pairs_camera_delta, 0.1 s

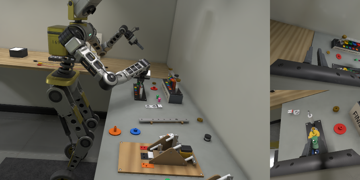R 37 -61 1419, -10 46 88, 99 8 7, 20. L 58 -347 1637, 72 63 30, 6 38 -92, 17. Base. Camera 535, 10 -92 -37

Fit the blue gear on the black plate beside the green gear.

R: position x=+2 y=-9 z=-17 grip=+21 | base forward=+0 left=+0 turn_left=+0.0
